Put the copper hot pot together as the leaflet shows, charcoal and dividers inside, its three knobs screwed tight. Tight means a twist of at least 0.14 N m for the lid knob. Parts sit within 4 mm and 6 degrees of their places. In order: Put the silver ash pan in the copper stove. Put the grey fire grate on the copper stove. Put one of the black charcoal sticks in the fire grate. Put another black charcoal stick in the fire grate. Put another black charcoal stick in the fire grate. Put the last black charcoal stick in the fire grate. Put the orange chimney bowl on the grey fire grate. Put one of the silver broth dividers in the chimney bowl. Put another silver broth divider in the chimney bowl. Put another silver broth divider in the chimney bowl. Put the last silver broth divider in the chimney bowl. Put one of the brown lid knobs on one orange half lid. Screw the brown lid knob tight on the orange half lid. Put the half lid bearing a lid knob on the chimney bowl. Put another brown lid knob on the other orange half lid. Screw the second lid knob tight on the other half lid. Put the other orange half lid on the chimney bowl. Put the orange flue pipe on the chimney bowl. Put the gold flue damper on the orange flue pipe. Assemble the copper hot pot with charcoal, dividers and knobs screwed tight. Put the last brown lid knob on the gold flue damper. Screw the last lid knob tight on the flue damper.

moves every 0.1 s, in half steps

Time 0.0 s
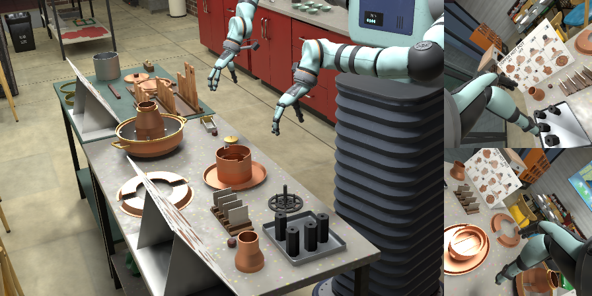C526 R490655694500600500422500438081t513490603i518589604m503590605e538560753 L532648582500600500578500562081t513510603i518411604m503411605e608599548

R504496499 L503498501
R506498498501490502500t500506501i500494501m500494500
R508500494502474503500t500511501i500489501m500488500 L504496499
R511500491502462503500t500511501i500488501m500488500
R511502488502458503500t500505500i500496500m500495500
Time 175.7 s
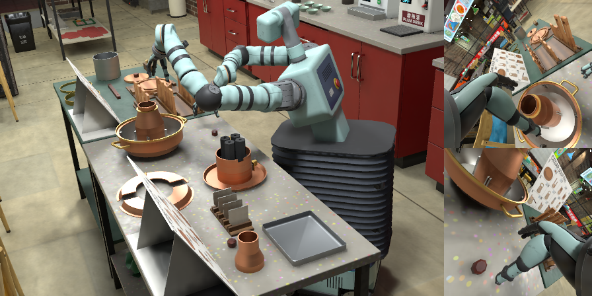C526 R467713771500600501405500532081t513489603i518589604m504590605e509672837 L429657736500600501565501424081t513511603i518411604m503410606e477655670

B523475499
B518481499
hold
hold
hold
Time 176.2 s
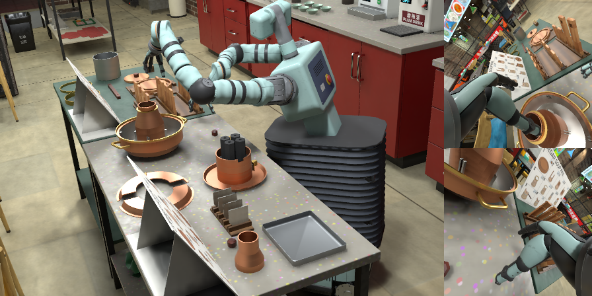C526 R463713783500600500405500532081t513489603i518589604m504590605e506671847 L425657748500600500565500424081t513511603i518411604m503410606e474655680

hold
L496502512
hold
hold
hold
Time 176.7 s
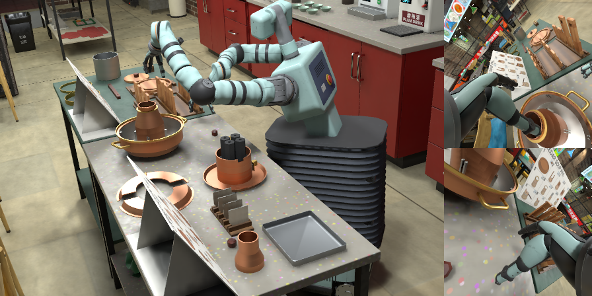C526 R463713783500600500405500532081t513489603i518589604m504590605e506672847 L424657748501600500564500424081t513511603i518411604m503410606e473655680

hold
hold
hold
hold
hold
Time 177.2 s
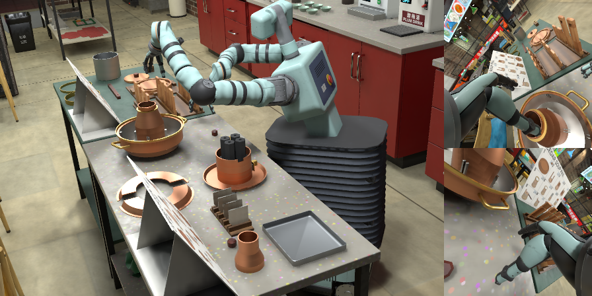C526 R463713783500600500405500532081t513489603i518589604m504590605e506672847 L424657748501600500565500424081t513511603i518411604m503410606e473655680

hold
hold
hold
hold
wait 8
B499501500
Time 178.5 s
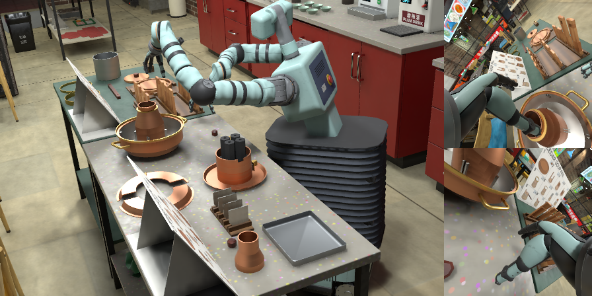C526 R463713782500600500405500532081t513489603i518589604m504590605e506672847 L424657748501600501565500424081t513511603i518411604m503410606e473655680

B493507500
B483516500
B476522501
B475523501
B482517500
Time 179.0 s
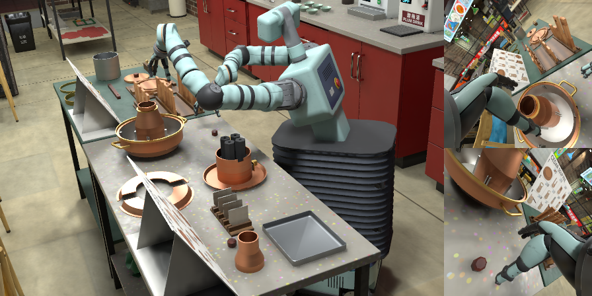C526 R469712770500600500405500532081t513489603i518589604m504590605e511671835 L430657735500600501565501424081t513511603i518411604m503410606e479655668

hold
hold
hold
hold
hold
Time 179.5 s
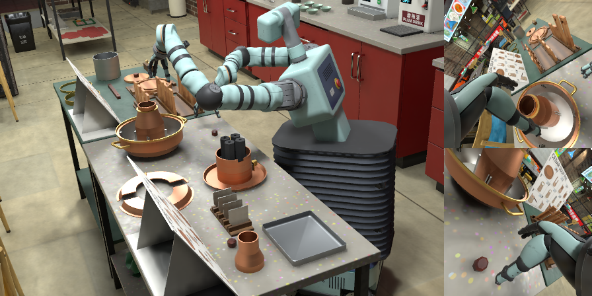C526 R469713769500600500405500532081t513489603i518589604m504590605e512672834 L430657734501600500565500424081t513511603i518411604m503410606e479655667

hold
hold
hold
hold
hold
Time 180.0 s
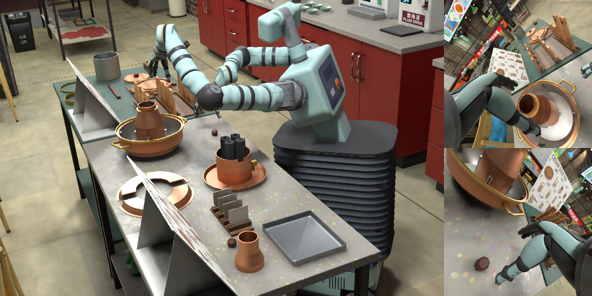C526 R469713769500600500405500532081t513489603i518589604m504590605e512672833 L430657734501600500565500424081t513511603i518411604m503410606e479655666

hold
hold
hold
B505495500
B515485499
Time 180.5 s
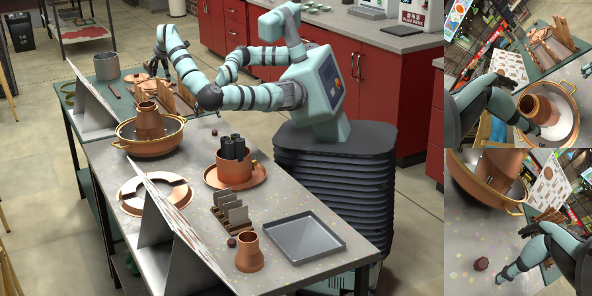C526 R469713769500600500405500532081t513489603i518589604m504590605e511672835 L431657734500600501565500424081t513511603i518411604m503410606e479655668

B523478499
B524476499
B518481499
hold
hold
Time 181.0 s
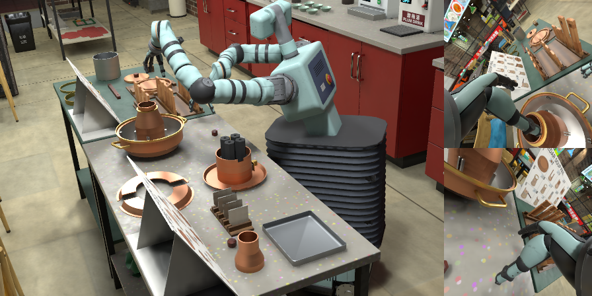C526 R463714785500600499405501532081t513489603i518589604m504590605e506671847 L424658751501600500564499423081t513511603i518411604m503410606e474655680

hold
hold
hold
hold
hold
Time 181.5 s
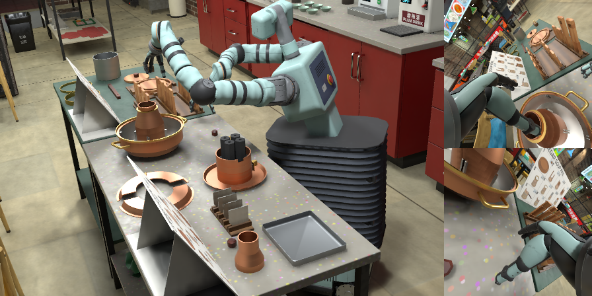C526 R464713783500600500405500533081t513489603i518589604m504590605e507672847 L425657749501600500564500423081t513511603i518411604m503410606e474655681

hold
hold
hold
hold
hold
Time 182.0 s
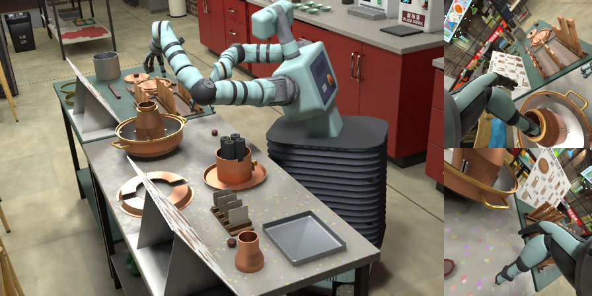C526 R464713783500600500405500532081t513489603i518589604m504590605e507672847 L425657748501600500564500423081t513511603i518411604m503410606e474655680

hold
hold
hold
hold
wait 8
B496504500
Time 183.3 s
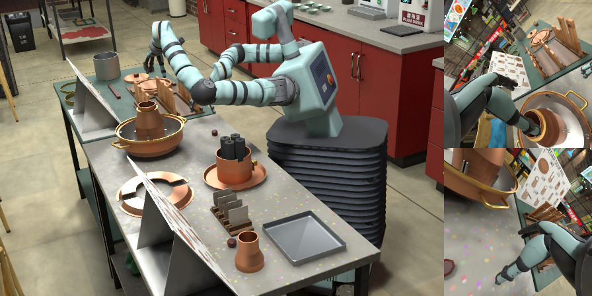C526 R464713783500600500405500532081t513489603i518589604m504590605e507672847 L425657748501600501564500423081t513511603i518411604m503410606e474655680

B488513501
B479522501
B475526501
B480521501
B490511500
